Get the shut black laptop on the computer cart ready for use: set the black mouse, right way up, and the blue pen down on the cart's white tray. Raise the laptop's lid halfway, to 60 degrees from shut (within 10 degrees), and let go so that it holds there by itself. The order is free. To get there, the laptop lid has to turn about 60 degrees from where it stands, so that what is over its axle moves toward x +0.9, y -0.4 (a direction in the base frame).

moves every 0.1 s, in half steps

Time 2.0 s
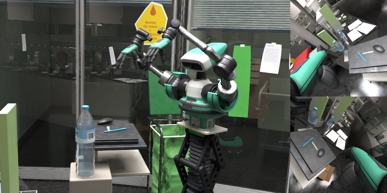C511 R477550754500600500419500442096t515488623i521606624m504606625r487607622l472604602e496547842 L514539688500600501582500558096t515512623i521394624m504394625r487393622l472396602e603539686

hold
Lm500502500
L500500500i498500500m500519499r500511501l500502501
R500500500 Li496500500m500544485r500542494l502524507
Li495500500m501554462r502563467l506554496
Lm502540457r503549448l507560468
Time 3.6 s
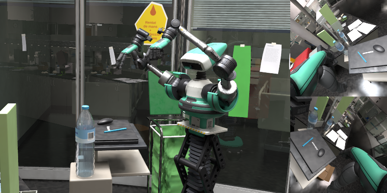C511 R477550754500600500419500442096t515488623i521606624m504606625r487607622l472604602e496547842 L514539688500600501582500558039t516492620i516420613m506457575r490460566l479461560e603540686

Lt500490484i501510491
Lt501492489i501510497
Lt501489495i500505499
Lt500495500i500501500
Lt500495499i501507498m500500498r500499498l500500499
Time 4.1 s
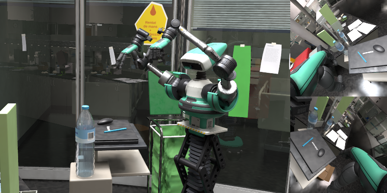C511 R477550754500600500419500442096t515488623i521606624m504606625r487607622l472604602e496547842 L514539688500600501582500558020t516478607i517430607m506457575r490460566l479461560e603540686

Lt500502500i500502501m500500499r500499500l501500500
Lt501499500
Lt500497499i500502500
Lt501489496i502510495m500500498r500500497l500500498
Lt500499499i500500499m500500501r500501500l499500500
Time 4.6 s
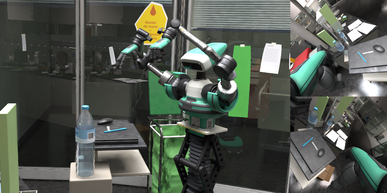C511 R477550754500600500419500442096t515488623i521606624m504606625r487607622l472604602e496547842 L514539688500600501582500558009t517471604i518438605m506457572r490459565l479461559e603540686

Lt500501501i499495501
Ll500500501
hold
hold
hold
L496502502499504498500
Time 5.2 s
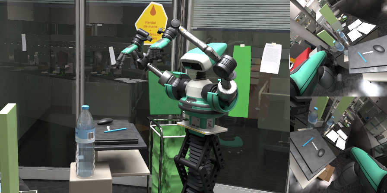C511 R477550754500600500419500442096t515488623i521606624m504606625r487607622l472604602e496547842 L514539688500600501582499557015t517474606i517431607m506457574r490460566l479461560e603540686

L488510504496512497500
L476522506495524494500e477518494
L466532509491536491500e463528490
L455546510489546488500e454538490
L448556509487554489500e449546488
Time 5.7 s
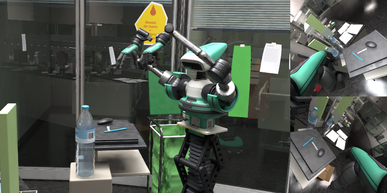C511 R477550754500600500419500442096t515488623i521606624m504606625r487607622l472604602e496547842 L506547689507599492595496531015t517474606i517431607m506457574r490460566l479461560e595545684

L442568510488562490500e442558488
L438576507489568492500e443568489
L437586506488572495500e442578492
L437594501490572498500e445588495
L440598497492570502500e453592497
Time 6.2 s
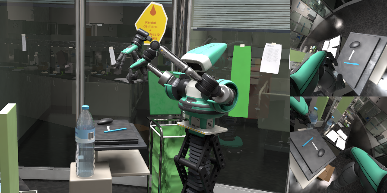C511 R477550754500600500419500442096t515488623i521606624m504606625r487607622l472604602e496547842 L490569689503598479595491469015t517474606i517431607m506457574r490460566l479461560e580563681

L445604495494566505500e460596501
L452606494496560509500e466596504
L458606493497554511500e474594507
L464598492498546513500e481586512
L473592492499538512500e486574512
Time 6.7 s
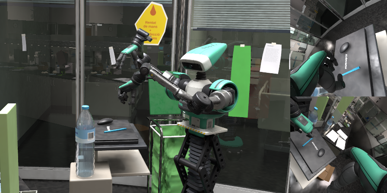C511 R477550754500600500419500442096t515488623i521606624m504606625r487607622l472604602e496547842 L477596687484596479570496428015t517474606i517431607m506457574r490460566l479461560e572588683

L480574492499530512500e492560511
L487560496500522509500e494546510
L494542497498514505500e497534508
L497518499499506503500
hold
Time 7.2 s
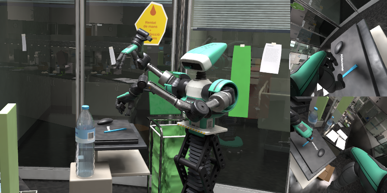C511 R477550754500600500419500442096t515488623i521606624m504606625r487607622l472604602e496547842 L474608686475595482559500419015t517474606i517431607m506457574r490460566l479461560e571599685

L500500500
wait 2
L494514501
L488530499500502500500
L482550500
L479558499500502500500
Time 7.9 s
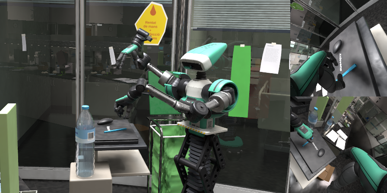C511 R477550754500600500419500442096t515488623i521606624m504606625r487607622l472604602e496547842 L472614686475595482558500418015t517474606i517431607m506457574r490460566l479461560e570600687

L483560498
L489554497
L494542497
L497530499
L500522500
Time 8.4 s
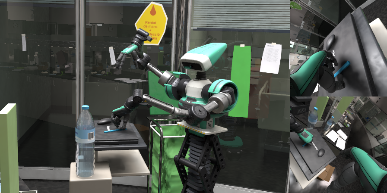C511 R477550754500600500419500442096t515488623i521606624m504606625r487607622l472604602e496547842 L469626685475595483557500418015t517474606i517431607m506457574r490460566l479461560e569605688

L500518500
L502512499
hold
Li500500501
hold
L500502500
L500506500
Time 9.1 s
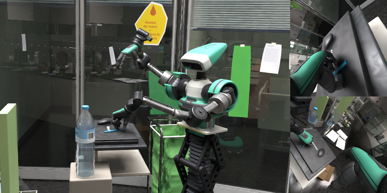C511 R477550754500600500419500442096t515488623i521606624m504606625r487607622l472604602e496547842 L469629685475595483558500418015t517474606i517432607m506457574r490460566l479461560e570607688

L500510500i500500501
L499512498
hold
L501510497t500501500
hold
Lt501498501i500501502
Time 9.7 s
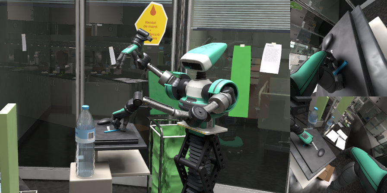C511 R477550754500600500419500442096t515488623i521606624m504606625r487607622l472604602e496547842 L469629686474595483557501418015t517475606i517432607m506457574r490460566l479461560e570607689

Lt501495500i500504501
hold
Li500504501
L501510497t500498500i500504501
hold
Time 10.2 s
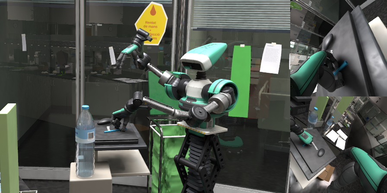C511 R477550754500600500419500442096t515488623i521606624m504606625r487607622l472604602e496547842 L469629686474595483557501418008t517469606i518437607m506457574r490460566l479461560e570607689

Lt500498500i500504501
Lt500497500
Li500504501
Lt500497500
Li500504501
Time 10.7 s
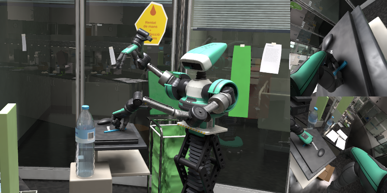C511 R477550754500600500419500442096t515488623i521606624m504606625r487607622l472604602e496547842 L469629686474595483557501418002t517466606i518441607m506457574r490460566l479461560e570607689

Lt500497500
Li500504501
Lt501501500i500500501
Lt501499498i501502499m500500497r500499498l500499498
Lr500500497l501500497
Lt500497499i500503500m500500497r500500497l501500497
Lm500500497r500500497l501500498
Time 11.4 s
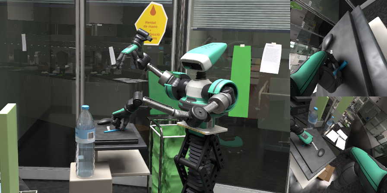C511 R477550754500600500419500442096t515488623i521606624m504606625r487607622l472604602e496547842 L469629686475595483557501418000t518465605i519442606m506457571r490460563l479461557e570607689

Lm500500497r500500497l500500498
Lm500500497l500500498
Lm500500497r500499498l500499498
hold
L502500495
L503490496m500499499r499499499l500499499
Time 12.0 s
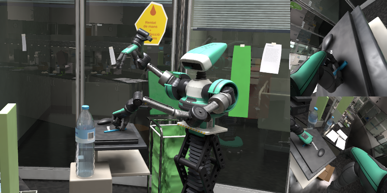C511 R477550754500600500419500442096t515488623i521606624m504606625r487607622l472604602e496547842 L469629686475595483557500418000t517464606i518442607m506457566r491459560l479460554e570607688

L506480499i501503499
L513470507501498502500t501497499i501503498r499499499
L528462515505494502500t500499500i500502499
L545460522509490500500i500501500m500500501l500501501
R503498501 L568470526511486499500r500500501
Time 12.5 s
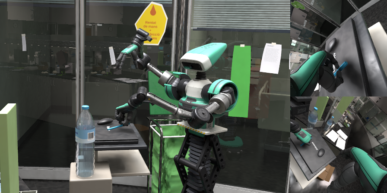C511 R477550754500600500419500442096t515488623i521606624m504606625r487607622l472604602e496547842 L475621688475596484561503421000t517464606i519443607m506456566r490458559l478459553e574608685

L584488531513484500500t500498499i500502499e571542463
L593498535515482499500l501500500
L596502538517482498500t500497499i500503499r500500499
L596504538517482498500m500500499r500499498l501499499
L595508539518482500500i501504498m500500498l500499498
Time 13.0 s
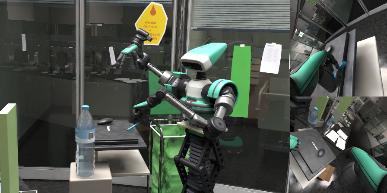C511 R477550754500600500419500442096t515488623i521606624m504606625r487607622l472604602e496547842 L498620698477597492573512432000t517464606i519443608m506456566r490458559l479459554e595620678

L591522541518480500500m500500497r500499498
L582540541520478499500t501495498i501504498m500499498r500499498l500500498
L565564538521478498500
L546584532521478498500m500500499
L528594528520480499500
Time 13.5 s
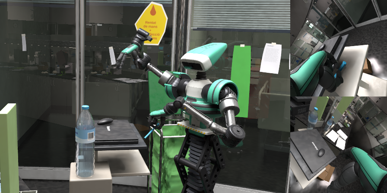C511 R477550754500600500419500442096t515488623i521606624m504606625r487607622l472604602e496547842 L517633709477597504584522451000t517463606i519444608m506455563r490457556l478459551e620630679

L514598522515482499500t501496498
L498600513511488499500t500498499i500502499m500500501r500500501l501500501
L482600505504494500500m500500503r500501502l501500502
L464592496m500501504r500501503l501501503
L451580492t501498499
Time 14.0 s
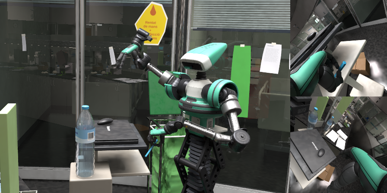C511 R477550754500600500419500442096t515488623i521606624m504606625r487607622l472604602e496547842 L515659711476597510589526461000t517464606i519444608m506456565r490458558l479459553e628638687

L437562488i501503498
L427546486t501497499
L423534486i501504498m500499499r500500499l500499499
L423530486t500496498m500499498r500500498l500499498
L431528489m500499497r500499497
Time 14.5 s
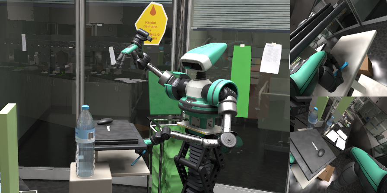C511 R477550754500600500419500442096t515488623i521606624m504606625r487607622l472604602e496547842 L496672708477597511589526461000t518464607i519444607m506455566r490458559l478459553e611642691

L443528489l500499498
L462526493t501495498m500500498
L477522494
L487518496t500496498
L490516498t500498499i500502499m500500501r500500501l501501501
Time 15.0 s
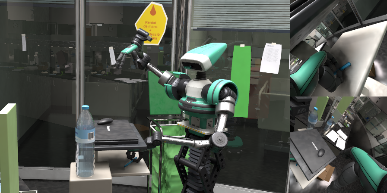C511 R477550754500600500419500442096t515488623i521606624m504606625r487607622l472604602e496547842 L487678706476597510588526461000t518464607i519444608m506455563r490457556l478458551e602643694

L493510499m500501503r500501502l501501502
L497504499m500501504r500501503l501501502
Ll500501502
hold
R500500500
Lt500499500i500501500
Lt500501500i500499500m500500499r500500499l500499499
Lt500502500
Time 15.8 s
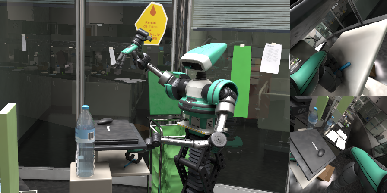C511 R477550754500600500419500442096t515488623i521606624m504606625r487607622l472604602e496547842 L486680705476597510588526461000t518464606i519443608m506456566r490458559l478459553e601643695

Lt500503500i500498500
Lt500504500i500497500
Lt500508501i499493500m500500502r500500501l501501501
Lt500511503i499493500m500500505r500501504l501502503
Lt500511503m500500506r500501505l500501504
Lt500509501m500500505r500501505l500501504
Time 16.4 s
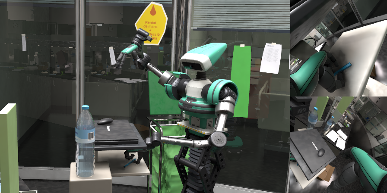C511 R477550754500600500419500442096t515488623i521606624m504606625r487607622l472604602e496547842 L486679706476597510589526461012t517472607i518435608m506457571r490459563l478461557e601643695

Lm500500503r500501503l500500503
hold
Lm500500501r500500501
Lt500503501
hold
L504504500t499508500i499495500l500500501
L509490500t499515500i499490500
L517474502t498521505i498485505
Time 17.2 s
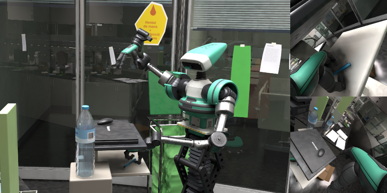C511 R477550754500600500419500442096t515488623i521606624m504606625r487607622l472604602e496547842 L486678706477597510589525461023t516481606i517429608m506457574r490460566l478461560e601643694

L533458508t498521512i498484513
L551452516t499512515i499486516
L575454522t501510512i500485511
L591458527t502507506
L589446528t500504502i500493500
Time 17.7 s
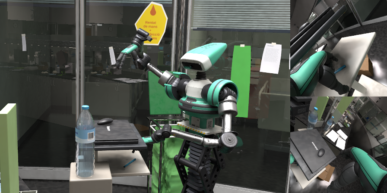C511 R477550754500600500419500442096t515488623i521606624m504606625r487607622l472604602e496547842 L502667710476597510589526461060t516505624i515403626m506457574r490460566l478461560e616642690

L577428527502500499500t499502500
L557410522
L534398518499502498500i500499500
L508390516493506499500
L490388514487508500500
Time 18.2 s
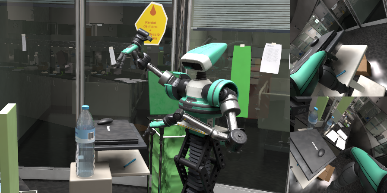C511 R477550754500600500419500442096t515488623i521606624m504606625r487607622l472604602e496547842 L515644716476597508588525460064t515507624i515400625m506457574r490460566l478461560e622636684

L469392514480512501500
L454396511475516504500
L438404507472516503500
L426418505472516503500
L410438504477516503500
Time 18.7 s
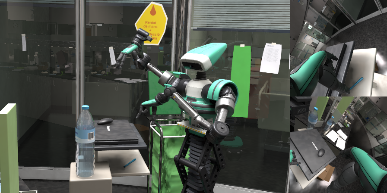C511 R477550754500600500419500442096t515488623i521606624m504606625r487607622l472604602e496547842 L501618718474596490581516444064t515507624i515400625m506457574r490460566l478461560e595624680

L399456501479514504500
L393472497479512504500
L389482495481510503500
L388486493482510505500
L391488494483510507500
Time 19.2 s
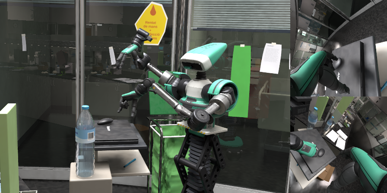C511 R477550754500600500419500442096t515488623i521606624m504606625r487607622l472604602e496547842 L473610716471593476574506433064t515507624i515400625m506457574r490460566l478461560e571609688

L404490494485508506500
L420492494488506504500
L441494495490504503500
L460496496493504504500
L478498498
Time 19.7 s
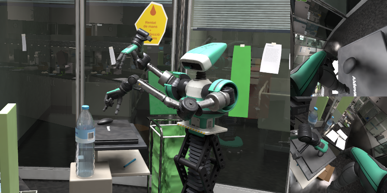C511 R477550754500600500419500442096t515488623i521606624m504606625r487607622l472604602e496547842 L454608714468589468570499428064t515507624i515400625m506457574r490460566l478461560e559598699

hold
hold
hold
Lt501492500i506495499m499505501r500506499l502504500
Lt502486500
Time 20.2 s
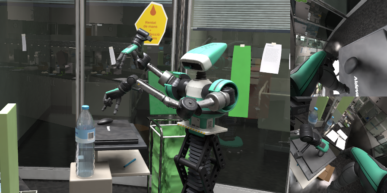C511 R477550754500600500419500442096t515488623i521606624m504606625r487607622l472604602e496547842 L453608714467589468570500428062t515505625i517399625m506458574r491461566l479462560e559598699

Lm499505502r500505501l502504501
Lm500503503r500503502l502502502
Lt500499500m500503504
Lm500502505
Lm500502505
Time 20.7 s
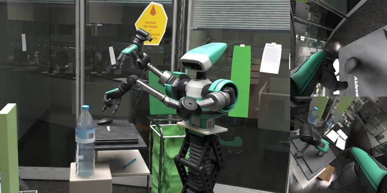C511 R477550754500600500419500442096t515488623i521606624m504606625r487607622l472604602e496547842 L453608714467589468570500428049t517494624i521395624m506464580r491467568l481466562e559598699

Lm500502505
Lm500502505
hold
hold
L492514502
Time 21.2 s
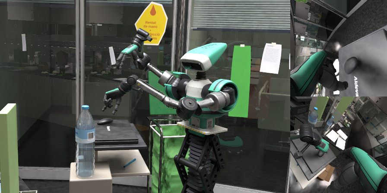C511 R477550754500600500419500442096t515488623i521606624m504606625r487607622l472604602e496547842 L453608714467589468570500428048t517494624i521395624m505467587r491467568l481466562e559598699

L485528501
L481542503
L482546505
L490548503
L498544501
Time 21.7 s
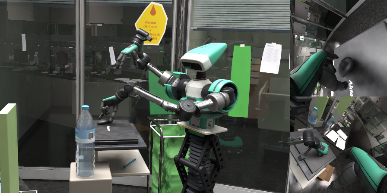C511 R477550754500600500419500442096t515488623i521606624m504606625r487607622l472604602e496547842 L449620715468589468570500428048t517494624i521395624m505467587r491467568l481466562e558602702

L502534499
L502526499
L500514500
hold
hold
hold
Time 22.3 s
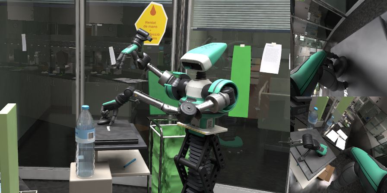C511 R477550754500600500419500442096t515488623i521606624m504606625r487607622l472604602e496547842 L449624715467589468570500428048t517494624i521395624m505467587r491467568l481466562e559605702

Lt501493500i500499499
Lt502486501i501505502
Lt501487500i502508502
Lt501487500
Lt500486499i500508502
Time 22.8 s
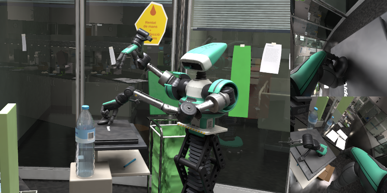C511 R477550754500600500419500442096t515488623i521606624m504606625r487607622l472604602e496547842 L449624715467589468570500428027t518477625i522405627m505467587r491467568l481466562e559605702

Lt501487499i500508502
Lt501488499i500508502
Lt501486497i501508501
Lt499486497
hold
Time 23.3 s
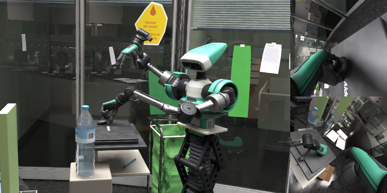C511 R477550754500600500419500442096t515488623i521606624m504606625r487607622l472604602e496547842 L449624715467589469570500428020t517472625i523406628m505467587r491467568l481466562e559605701

Lt499486497
hold
L502500499
L502492499
L500482500
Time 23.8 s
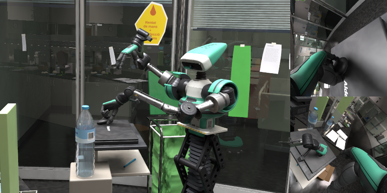C511 R477550754500600500419500442096t515488623i521606624m504606625r487607622l472604602e496547842 L449623715468589468570500428020t515472625i524407628m505467587r491467568l481466562e559605701

L500472500
L501466502
L501468502
L501474502
L500486500
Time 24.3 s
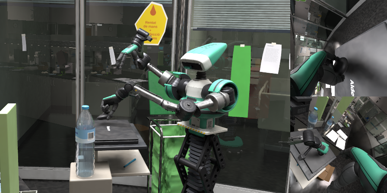C511 R477550754500600500419500442096t515488623i521606624m504606625r487607622l472604602e496547842 L449616715467589468570500428020t515472625i524407628m505467587r491467568l481466562e558601702

hold
hold
hold
L519498506500502500500
L538498512501504502500
L558498517504508503500
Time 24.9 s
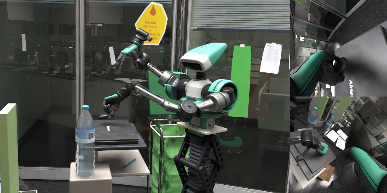C511 R477550754500600500419500442096t515488623i521606624m504606625r487607622l472604602e496547842 L453616716467589469569500427020t515472625i524407628m505467587r491467568l481466562e560604699

L575498522505510502500
L587498524504512500500
L595500527504514500500
L597500531505514502500
L597500531505514502500
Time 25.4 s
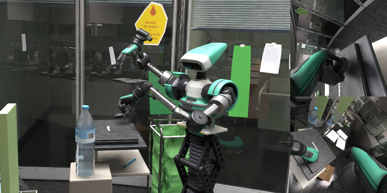C511 R477550754500600500419500442096t515488623i521606624m504606625r487607622l472604602e496547842 L475616723461589476560505421020t515472625i524407628m505467587r491467568l481466562e573615689

L597498531504514500500
L598500528504514500500
L595508532505516502500
L592520533505516502500
L578542536505516502500
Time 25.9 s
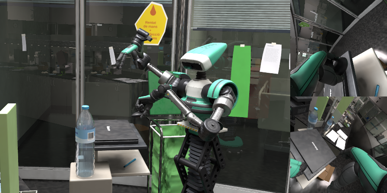C511 R477550754500600500419500442096t515488623i521606624m504606625r487607622l472604602e496547842 L499618732456589485549509413020t515472625i524407628m505467587r491467568l481466562e589624683

L560564537505516502500
L538582534504516500500
L523590531504514500500
L509596522504510500500
L497598511503506501500
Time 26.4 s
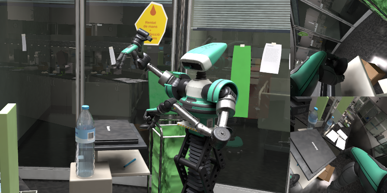C511 R477550754500600500419500442096t515488623i521606624m504606625r487607622l472604602e496547842 L508639741454588494538513408020t515472625i524407628m505467587r491467568l481466562e604635685

L483596502
L474590498500502500500
L461578493
L448568491
L440556488
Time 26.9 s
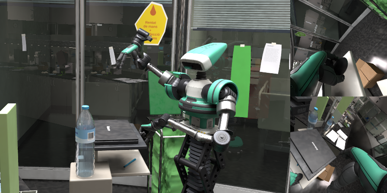C511 R477550754500600500419500442096t515488623i521606624m504606625r487607622l472604602e496547842 L500662740453588495536514408020t514472625i524407628m505467587r491467568l481466562e605640690

L437546488
L445538490
L458532493
L470524495
L480518497
